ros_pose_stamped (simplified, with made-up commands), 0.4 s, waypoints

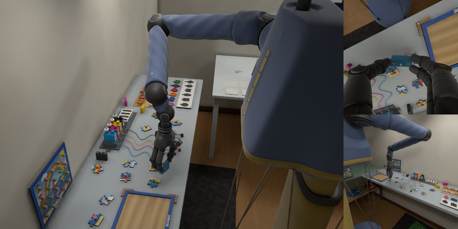R 471 -59 901, 1 1 -100, 45 89 2, 48, tips 0 -36 176, 15 34 178, -15 34 178. Base. Camera 265 1012 1842, 14 -84 -53, -99 -17 1
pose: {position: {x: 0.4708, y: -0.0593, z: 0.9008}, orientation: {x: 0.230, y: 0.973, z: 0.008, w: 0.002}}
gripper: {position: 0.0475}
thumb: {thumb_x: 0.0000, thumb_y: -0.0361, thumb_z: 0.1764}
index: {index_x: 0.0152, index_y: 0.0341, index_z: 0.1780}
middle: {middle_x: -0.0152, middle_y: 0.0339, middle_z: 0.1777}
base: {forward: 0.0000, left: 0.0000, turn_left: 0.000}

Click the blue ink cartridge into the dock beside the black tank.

pose: {position: {x: 0.5635, y: -0.1759, z: 0.9259}, orientation: {x: 0.365, y: 0.931, z: 0.004, w: 0.005}}
gripper: {position: 0.0328}
thumb: {thumb_x: 0.0000, thumb_y: -0.0185, thumb_z: 0.1718}
index: {index_x: 0.0152, index_y: 0.0194, index_z: 0.1743}
middle: {middle_x: -0.0152, middle_y: 0.0203, middle_z: 0.1748}
